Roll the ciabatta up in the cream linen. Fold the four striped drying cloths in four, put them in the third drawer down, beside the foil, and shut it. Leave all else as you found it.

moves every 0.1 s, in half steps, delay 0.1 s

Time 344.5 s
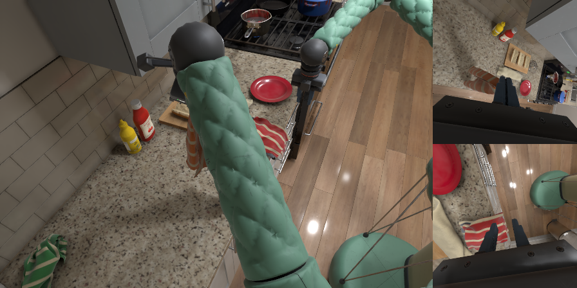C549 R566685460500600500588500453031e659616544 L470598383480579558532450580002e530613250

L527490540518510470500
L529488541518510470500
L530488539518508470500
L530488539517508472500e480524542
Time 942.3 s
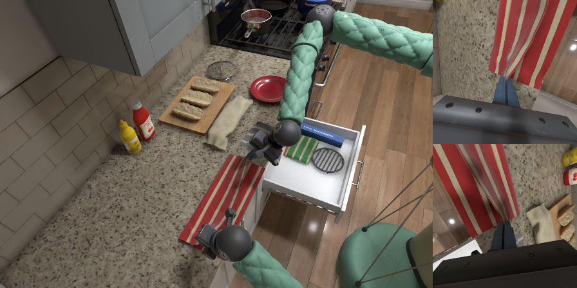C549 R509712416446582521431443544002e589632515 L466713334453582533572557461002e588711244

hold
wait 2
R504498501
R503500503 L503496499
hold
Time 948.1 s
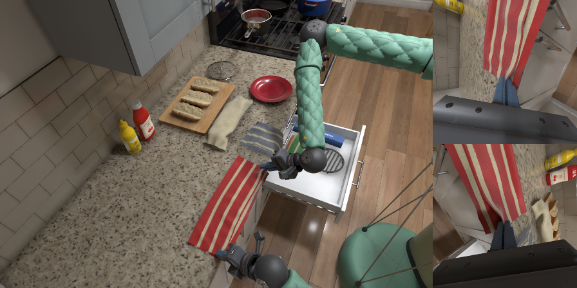C549 R522723410428561533450422537002e582641507 L479724328434561543553579470002e612724231

hold
R503498503
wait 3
R501496503 L499496502
L497494501
L499494502
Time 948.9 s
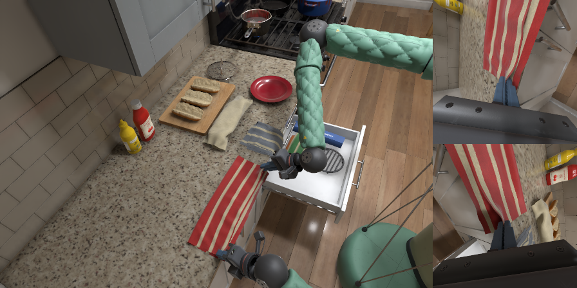C549 R522723410428561533450422537002e582641507 L479724328434561543554579470002e612724231

R502496501
hold
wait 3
L501496503
L501494504
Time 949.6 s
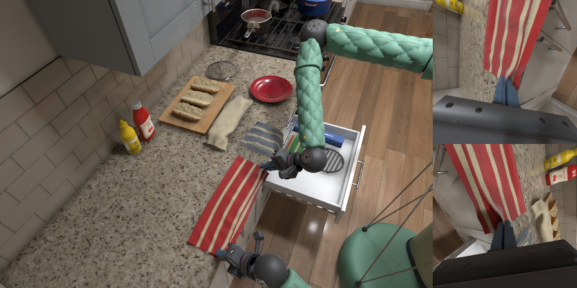C549 R522723410428561533450422537002e582641507 L478724328434561543554579470002e612724231

hold
hold
hold
R501496503500500500513 L502494501499500502513
R501494504 L499490502
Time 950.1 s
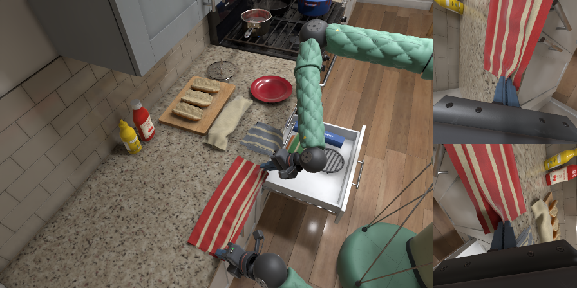C549 R522723410428562533450422537002e582641507 L478723329433561543553579470002e611724231

hold
R501496503
hold
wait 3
R509492499 L507490498
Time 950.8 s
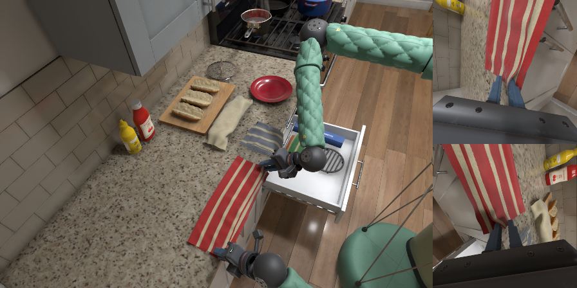C549 R521722410428562533450422537015e582641507 L478723329433561543553579470015e611723231

R516488497 L514484494
R521480492 L522478490
R527474488 L528480486503498503500
R526468483e490490484 L533486483506498513500
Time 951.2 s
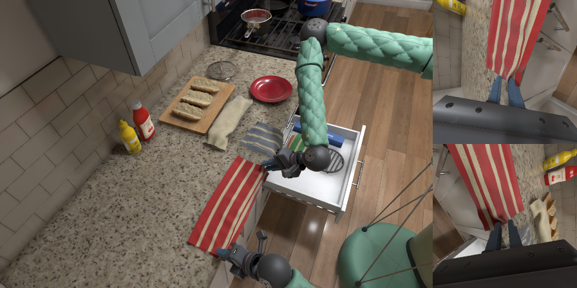C549 R525719408428562533450422537015e582640507 L482719326432560543553580471015e614722228

R524466478e487484483 L539494483510496522500
R519464474 L538500485512496527500
R515466473 L535502488512496527500
R507468477502496494500 L526504491511496525500
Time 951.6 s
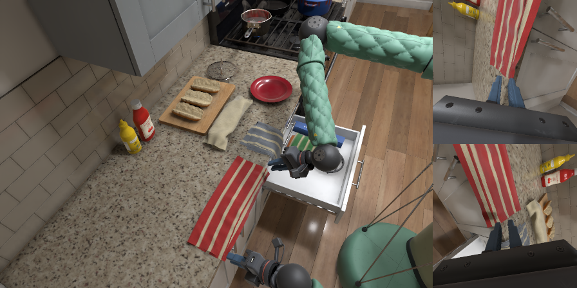C549 R529711403428561533450422537015e580636503 L489719323422543545538590480015e629729223

R500472481504490487500 L518504497510498520500
R497474484508484482500 L510504501509498518500
R497474484509482480500 L508504501508498515500
R497476482509482478500e496466492 L510506501506500514500
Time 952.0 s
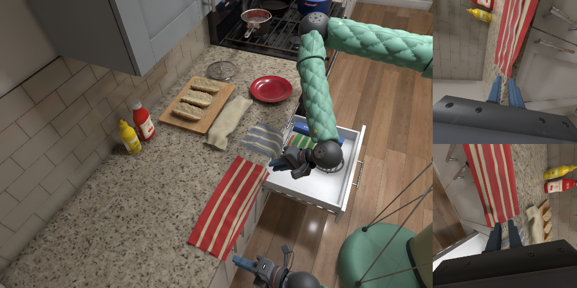C549 R529706399433569529437427527015e579630502 L492721322416529546526596487015e638735225

R497476482509482478500e494466486 L509504499506500514500
R497478482510482476500 L507504498508500513500
R497480482510482476500 L506506500508500513500
R497480484509482478500 L506510502508500515500
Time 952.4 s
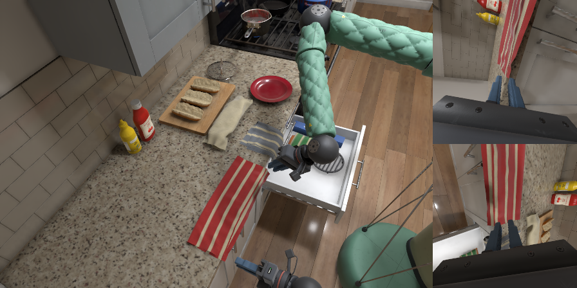C549 R528702394443578526422439512015e578623499 L493723321414518548516598492015e644740227

R495480484509482478500 L504508501506500514500
R497484484509482478500 L504506501506500513500
R497486484509484480500 L504506501507500511500
R498488487505488485500 L504504501505500510500
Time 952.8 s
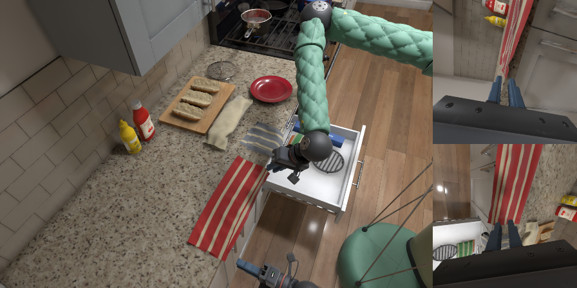C549 R526699390453585525412452497015e577619496 L494725321413507549507600497015e648744231

R499490491504492489500 L504502501504500508500
R501494498502496494500
hold
hold
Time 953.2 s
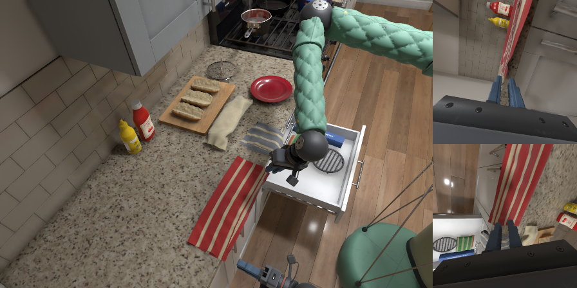C549 R526698389456587524410457493015e576618495 L494726321413503549503600499015e650745232

hold
R504498501 L497498503500500500509
L490500505
L482500509
L477500512497500501500
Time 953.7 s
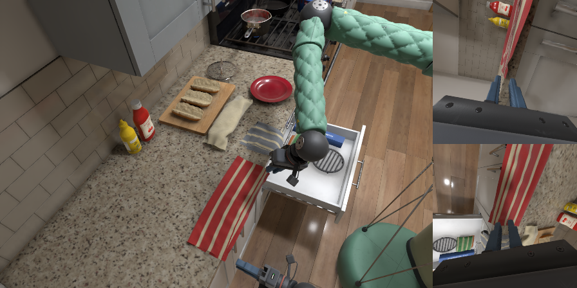C549 R526698389456587524410457493015e576618495 L491726322413503549503600499024e647745233

L472500514
L472498516
L474498517500498500500
L476494515e468506528
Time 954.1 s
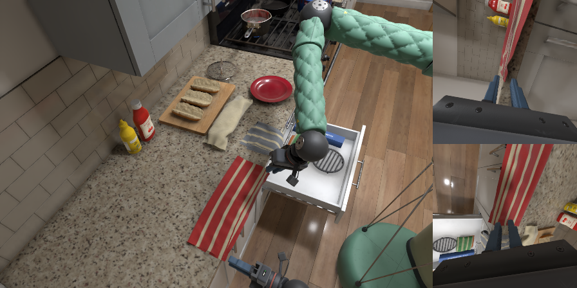C549 R526698389456587524410457493015e576618495 L486727325413503549503600498024e641745236

L484496512e473502519
L491496510e478498510
L496494505e484496505
Le486496504
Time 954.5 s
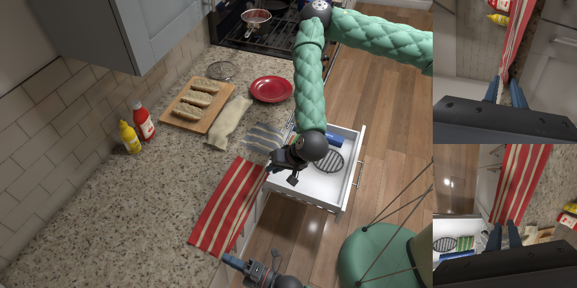C549 R526698389456587524410457493015e576618495 L482727327412503548503600498024e638746239

hold
hold
L503496503498502499476
hold
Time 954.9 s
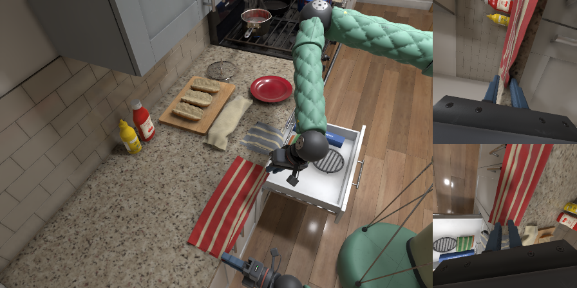C549 R526698389456587524410457493015e576618495 L482726327413504549503600498016e638745238

hold
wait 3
L502496501
hold
hold
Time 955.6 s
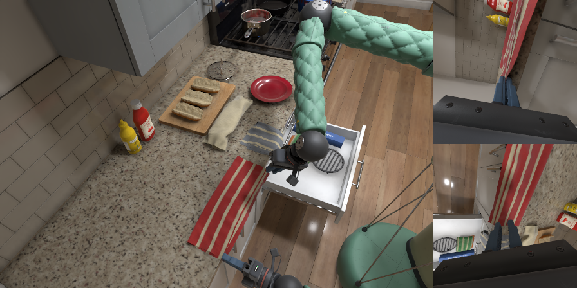C549 R526698389456587524410457493015e576618495 L482726327413504549503600498002e638745237

hold
L506496502
L508496501
L511496497
L514496496502500501500
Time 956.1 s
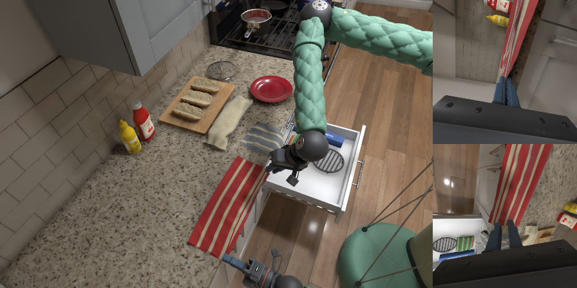C549 R526698389456587524410457493015e576618495 L483726326413504549503600498002e639745237

L512496495
L507496498
L504496499
L504496501
